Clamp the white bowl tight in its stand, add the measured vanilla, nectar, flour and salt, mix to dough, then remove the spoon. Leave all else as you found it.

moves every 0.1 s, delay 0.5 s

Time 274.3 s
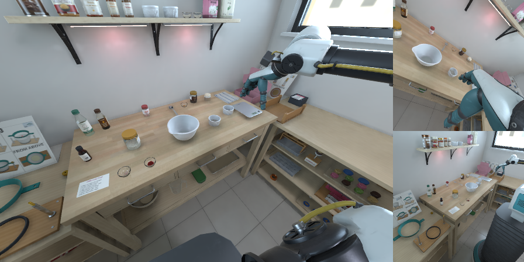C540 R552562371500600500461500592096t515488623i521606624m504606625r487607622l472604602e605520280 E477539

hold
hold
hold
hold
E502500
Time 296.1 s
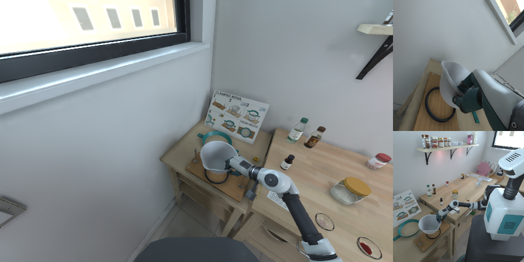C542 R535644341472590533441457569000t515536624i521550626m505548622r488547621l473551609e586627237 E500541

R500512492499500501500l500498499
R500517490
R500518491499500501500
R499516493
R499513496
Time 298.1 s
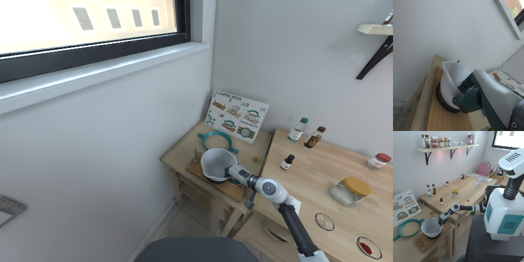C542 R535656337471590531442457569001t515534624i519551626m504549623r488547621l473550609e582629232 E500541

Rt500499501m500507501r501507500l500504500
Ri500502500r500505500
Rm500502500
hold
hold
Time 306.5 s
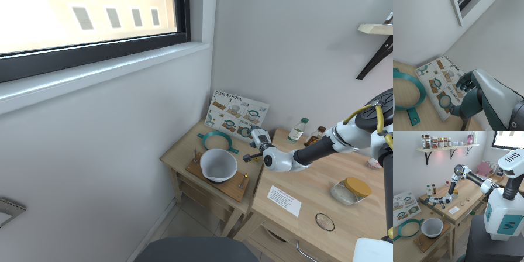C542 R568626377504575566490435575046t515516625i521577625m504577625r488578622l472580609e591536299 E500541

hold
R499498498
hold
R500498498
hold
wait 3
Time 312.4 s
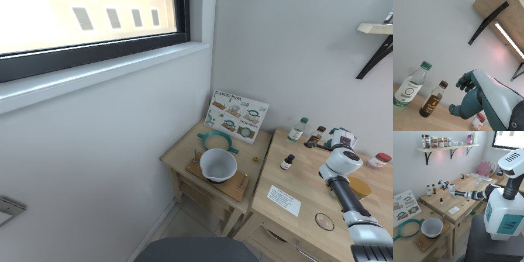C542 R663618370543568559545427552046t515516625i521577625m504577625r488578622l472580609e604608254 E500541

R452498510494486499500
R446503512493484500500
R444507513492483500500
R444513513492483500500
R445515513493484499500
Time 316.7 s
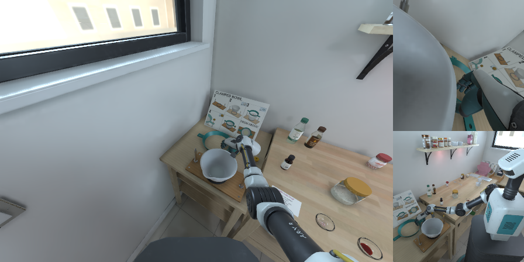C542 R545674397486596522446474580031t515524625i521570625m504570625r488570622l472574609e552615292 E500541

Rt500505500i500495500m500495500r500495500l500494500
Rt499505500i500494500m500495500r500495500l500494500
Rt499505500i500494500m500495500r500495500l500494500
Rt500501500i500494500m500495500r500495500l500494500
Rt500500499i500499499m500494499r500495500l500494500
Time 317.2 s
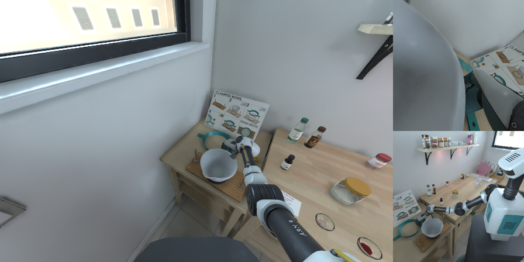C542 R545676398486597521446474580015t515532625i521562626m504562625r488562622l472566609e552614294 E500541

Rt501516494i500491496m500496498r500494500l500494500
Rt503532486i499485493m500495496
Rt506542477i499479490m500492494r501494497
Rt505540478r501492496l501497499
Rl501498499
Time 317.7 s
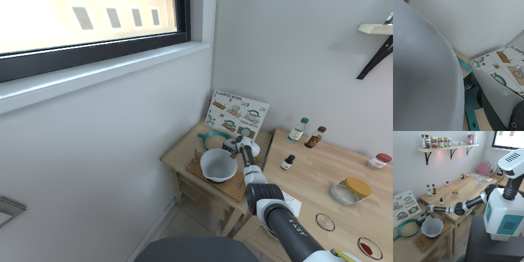C542 R545676397486597521446474580005t515535625i521556627m504555626r488555622l472556610e552613294 E500541

Ri500478490m501492496r501494497
hold
Rt504538479i500477489r501495498
hold
hold
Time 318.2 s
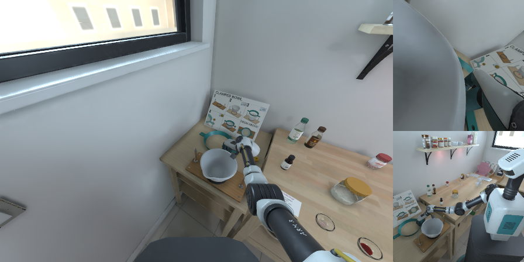C542 R545676397486597521446474580001t516538624i519555625m504553624r487551622l473551609e552613294 E500541

R499490498504499502500
R500482498509499505500
R501474497513499508500
R502469496515499510500
R505463494516500511500t502536480i500474488
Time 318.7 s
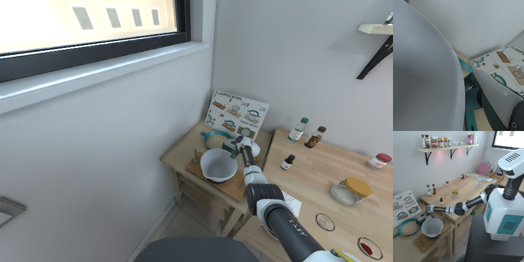C542 R545676397486597522446474580001t516538624i519556626m504553624r488551622l473550609e552613294 E500541

R510459491516501511500
R518458486513503509500t500532482i500470486m500490495r501495497
R526458480509506505500
R532460474505509503500
R533462470503510502500
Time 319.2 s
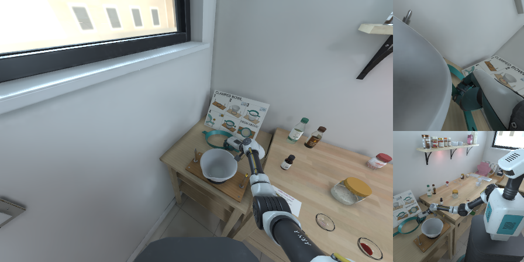C542 R546665397474589538449454573000t517541623i519559627m504554625r488550622l473550609e556619286 E500541

R534464466502511501500t498532482i499470485
R531466463501511500500
R526467459500511500500
R518468456500510500500
R506468453501508500500
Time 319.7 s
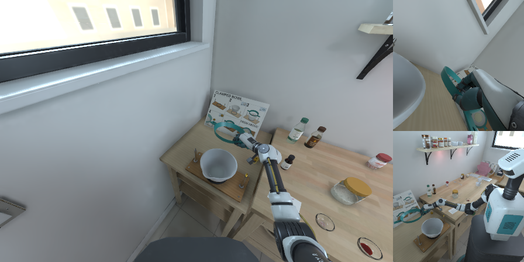C542 R558645389470578555462437568000t518542623i520559627m503554625r488550621l473550609e569626270 E500541

R494469452501505500500t497532483
R482477454
R475486458
R475495466500499500500
R479499475500498500500t496532482
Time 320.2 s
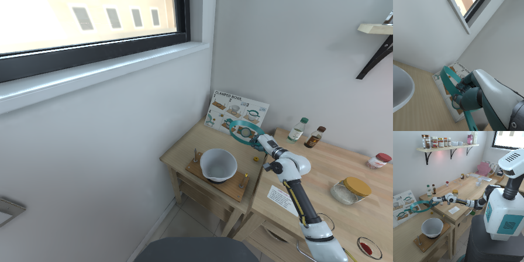C542 R572629369480577560476437574000t518542623i521559627m503554625r488551621l473550609e587625247 E500541

R485502484500498500500
R490501491
R494500496
hold
hold
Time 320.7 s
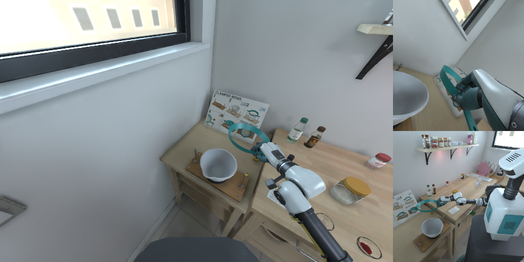C542 R564621348482577561477436574000t517541623i521559627m503554625r488551621l473550609e596619227 E500541

R499499501501499500500
Rt495532482
hold
hold
R498499501
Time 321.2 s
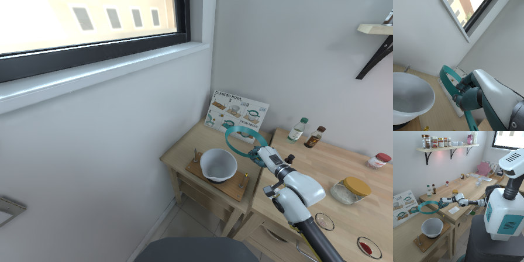C542 R560622344481577561477436574000t517541623i521559627m503554625r488551622l473550609e594620222 E500541

B499500501
Rt494532483m502490494 B495497509
B487492523
B477487539
B470483551
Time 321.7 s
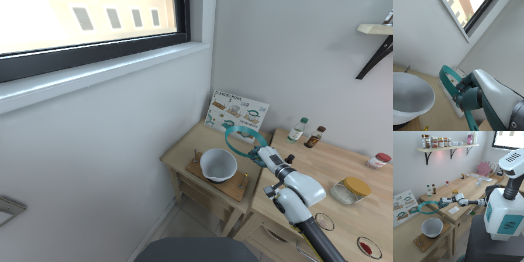C542 R560622344480577561476436573000t517541623i521558627m503554625r488551622l473550609e595619222 E500541

B466480558
B464478562
B465479561
B469481555
B475485544
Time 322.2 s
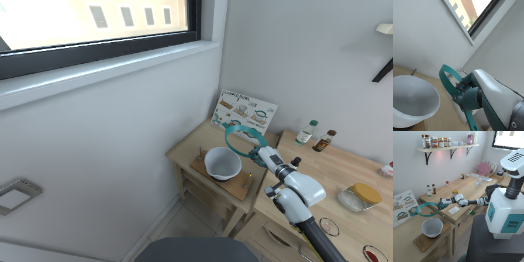C542 R561622343480577561476436573001t516540624i521558627m504554625r488552622l473550609e595619220 E500541

B483490529
B493496512
hold
hold
R496506503 B500500501
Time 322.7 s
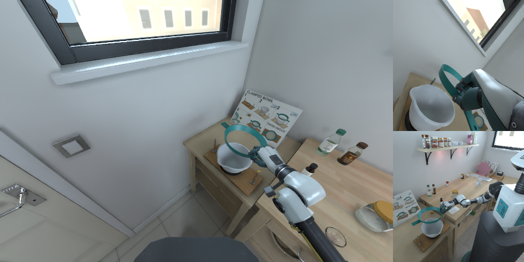C542 R560622345480577561476436573001t516540624i521558626m504554625r488552622l473550609e593619223 E500541

R497512502500500500500
R497515502
R496514503
R496511503
R497506503
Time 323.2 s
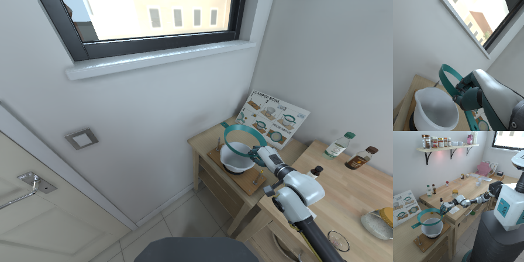C542 R560622344480577561476436573001t516540624i521558626m504554625r488552622l473550609e594620222 E500541

R498502502
hold
hold
hold
R498504499500499498500
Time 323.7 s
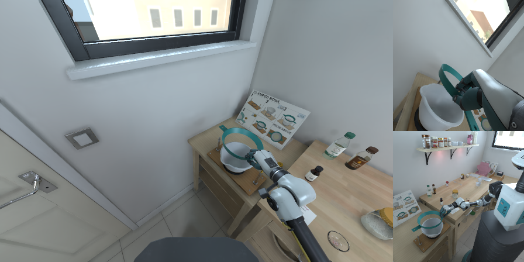C542 R559629346480577561476436573001t516540624i521557626m504554625r488552622l473550609e586625223 E500541

R497511498500498495500i498471485m501491495
R497515497501498494500
R497514497502498495500
R497511498501498496500
R498507499
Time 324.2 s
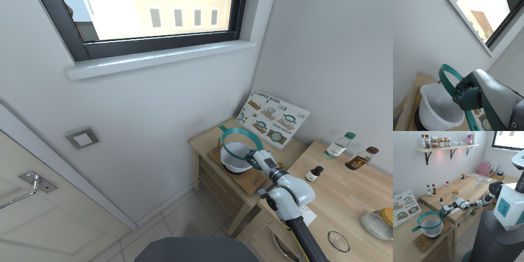C542 R559630346480577561476436573001t516540624i521557626m504554625r488552622l473550609e585626223 E500541

R499502500500499499500
R499500500
hold
hold
hold
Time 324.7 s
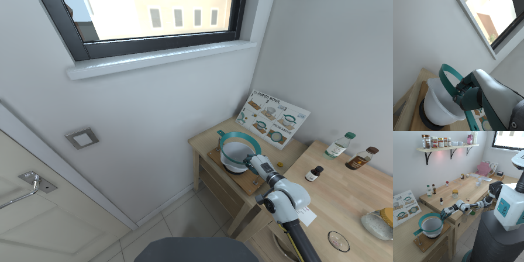C542 R558637345484578561468438571001t516540624i520557626m504554625r488552622l473550609e582628221 E500541

hold
hold
R499499501
hold
hold
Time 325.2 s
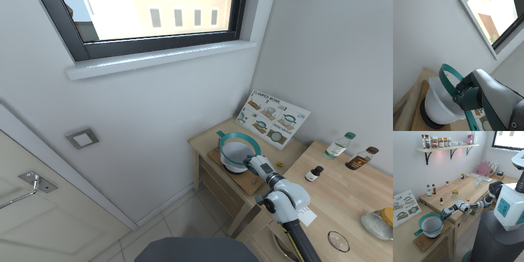C542 R558637345484578561467438571001t516540624i520557626m504554625r488552622l473550609e582627220 E500541

hold
R499499500501500499500
R501499499501501499500
R502500498
R502501499
R500503500501500500500
R499503500i499470484r501492496
R499503500
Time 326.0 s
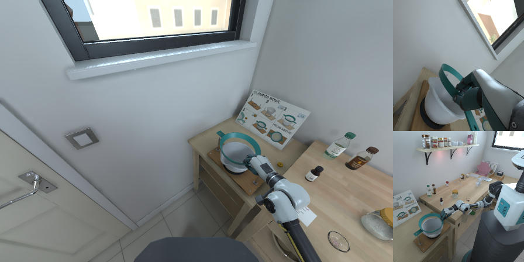C542 R558638345485578561467438571001t516540624i520557626m504554625r488552622l473550609e582628220 E500541

R499503501
R499503501
R499503501
R499503500
R499498500
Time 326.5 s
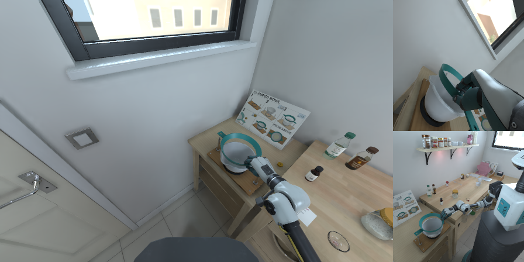C542 R559639344485577562468437571001t516540624i520557626m504554625r487552622l473550609e582627219 E500541

hold
hold
hold
hold
hold
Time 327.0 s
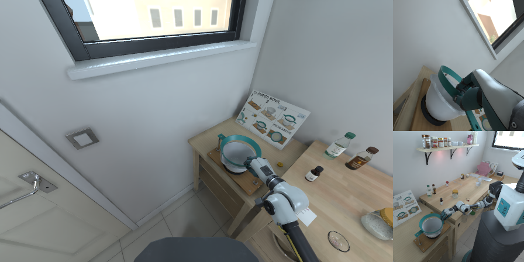C542 R559641344486577562467437571001t515540624i520557626m504554625r487552622l473551609e582628219 E500541

hold
R499500500500501500500
R498502500499501499500
R497503500499501499500
R497502500499501499500
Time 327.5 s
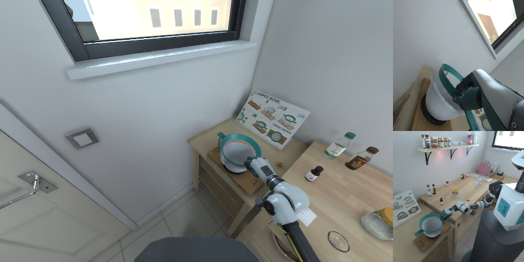C542 R559640344485577562467437571001t515540624i520557626m504554625r487552622l473551609e582627219 E500541

R497502500499501499500i499471484m501491496l499499500
R498502501499501499500
R498502501498501499500
R498503501498500499500
R498502501499500499500m501492496r502491495l500501500
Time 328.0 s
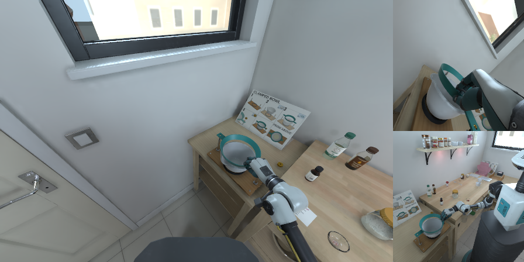C542 R559641344487578561468438572001t515540624i520557626m504554625r487552622l473551609e580628219 E500541

R499502500499500499500
R499503500
R499503501m500493496l501499500
R498503501500500499500
R498502501499500499500
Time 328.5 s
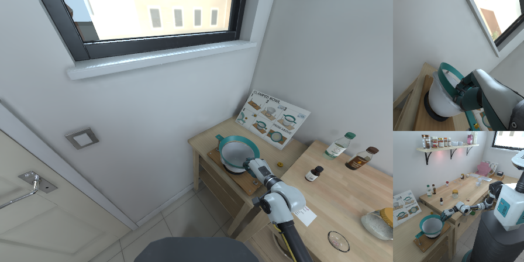C542 R559643344489580559468441574001t515539624i521556626m504554625r487552622l472550609e577630220 E500541

hold
Rm501492496r501492496l500501500
hold
hold
Rm500493497l500499500
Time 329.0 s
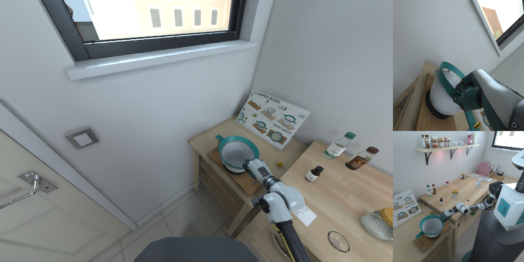C542 R559645344490581558467443575001t515539624i521556626m504554625r488552622l472551609e576631220 E500541

hold
R498499501
hold
Rl500501500
hold
hold
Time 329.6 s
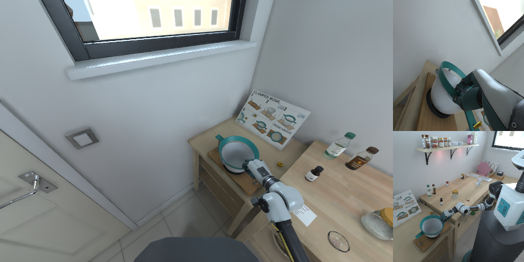C542 R559646344490582557467443575001t515539624i521556626m505554625r487552621l472551609e575631220 E500541

R502494502500499503500l501499499
R504490503499498506500
R505489503499497506500
R503491503499498504500
R502494502500499502500
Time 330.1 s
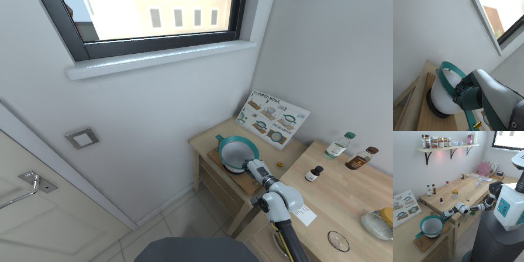C542 R558646344490582557467443575001t515539624i521556626m504554625r487552621l472552609e575631220 E500541

hold
hold
R499499500
hold
hold
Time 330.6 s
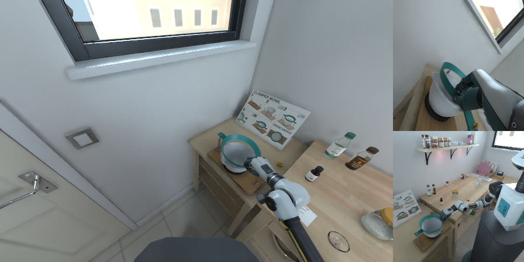C542 R560642345482582555469442576001t515539624i521556626m504553625r487550621l473550608e584627222 E500541

hold
R498498500500500498500
R496498500499500496500t496534481r501495498
R495497500499500496500
R495497500499500496500
R495498499499500496500
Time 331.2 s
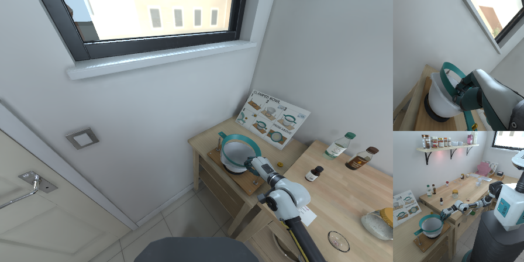C542 R560642345482581555470442576001t516539624i521556626m504553625r488550621l473550608e585626222 E500541

R495498499499500496500
R494498500499500496500
R495497500499500496500
R495499501499499497500
R497499501500499500500
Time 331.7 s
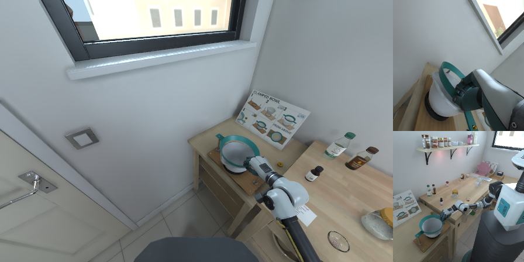C542 R559642345487583554467445577001t515538624i521556626m504553625r487551622l473550608e581628223 E500541

R498498501501500501500
R498498501
hold
hold
hold
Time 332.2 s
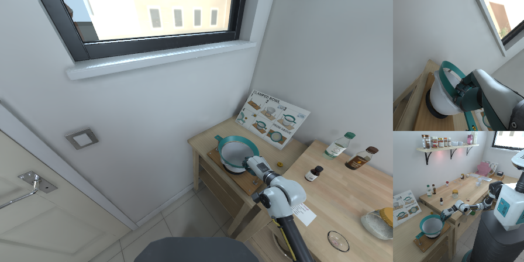C542 R558642344492585552463449578001t515538624i521555625m504553625r487551621l473550608e576631224 E500541

R496498500501500500500
R496497499503500502500
R497497499504501503500
Rt497535482r501493496
hold
R497498501501500501500
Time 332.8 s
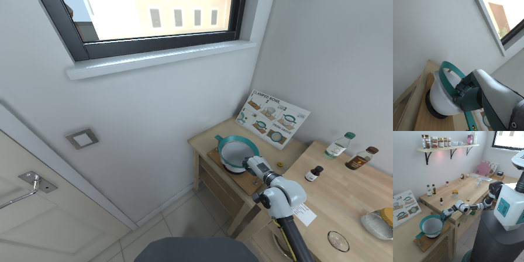C542 R558642344492585553464448578001t515538624i521555625m504553625r487551621l473550608e576631223 E500541

hold
hold
hold
R497499502500501500500
R497499503500503500500
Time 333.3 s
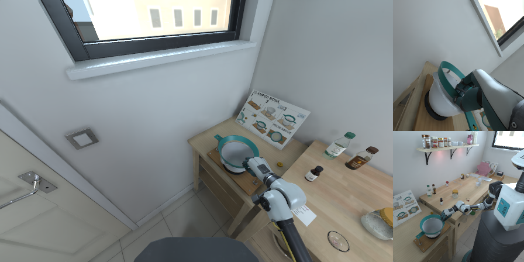C542 R558641344491583556466445576001t514538624i521555625m504553625r487551621l473550608e576631222 E500541

R497499504500504500500
R497500504500504500500
R497500504500504499500
R497499503500504499500
R497500503499502499500
R497501502
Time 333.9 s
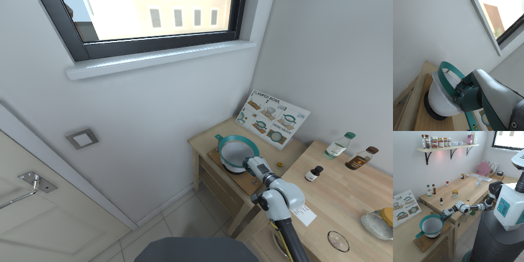C542 R558642344492583556468445577001t514538624i521555625m504553625r487551621l473550608e574631222 E500541

R498502502499500499500
R498503502
R498504503499500499500
R498505503499500500500
R499498502
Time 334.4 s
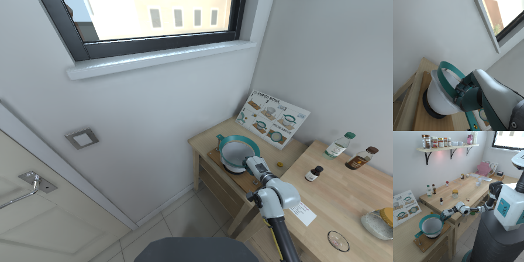C542 R558642345497584555472447580001t514537624i521554625m504553625r487551621l473550608e567634223 E500541

hold
hold
hold
hold
Rt499536482
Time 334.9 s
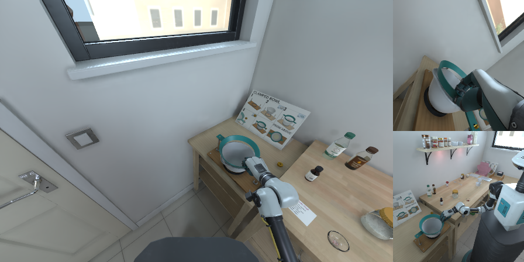C542 R558644346498584554471448581001t514537624i521554625m504553625r487551621l473550608e566635224 E500541

R498497502
R498494501500500502500
R498491500501500504500
R498492500501500504500
R498494500501500503500
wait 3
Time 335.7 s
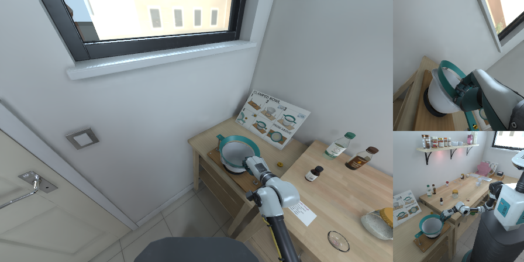C542 R558643345497585553472449581001t514537624i521554625m504553625r487551621l473550608e567635224 E500541

hold
R497498501500499499500
R497499501499499498500
R497500501498499497500
R497500501498499497500
